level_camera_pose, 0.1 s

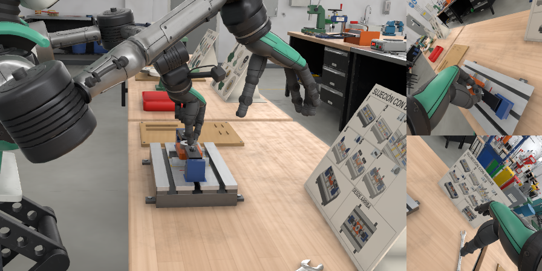R 124 179 814, -1 100 1, 92 0 40, 96, tips 15 -12 123, 21 106 124, 4 106 125, -13 107 122, -28 104 102. L -13 318 1102, -1 100 0, -37 0 -93, 5, tips 17 -31 124, 17 -58 125, 6 -45 63, -10 -43 56, -22 -42 51. Base. Camera 437, 1 27 96, 100 -4 0
R531545453499600501592500540096t500500500i500500500m500500500r500500500l500500500 L497580525499600500463500407005t500500500i500500500m500500500r500500500l500500500 B500500500

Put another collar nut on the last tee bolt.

L497580525499600500463500407000t501489497i502511496
